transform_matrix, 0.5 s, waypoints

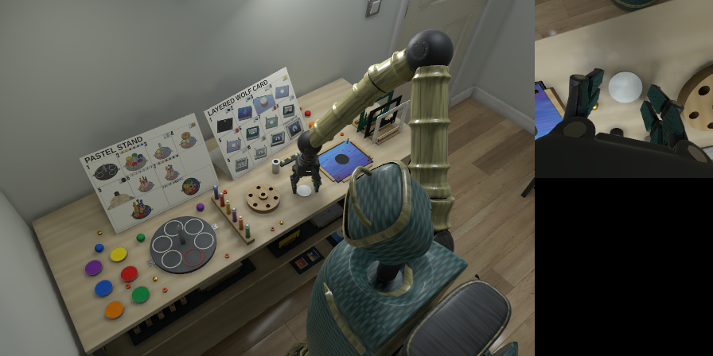R 569 -253 33, 0 0 -100, 54 84 0, 72. Base. Camera -134 490 1257, 51 -41 -76, -62 -79 0
matrix: -0.841 0.541 -0.003 0.569 0.541 0.841 0.002 -0.253 0.004 0.001 -1.000 0.033; gripper: 0.072
base: 0.000 0.000 0.000

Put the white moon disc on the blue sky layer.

matrix: -0.841 0.541 -0.002 0.567 0.541 0.841 0.002 -0.252 0.003 0.001 -1.000 0.020; gripper: 0.050
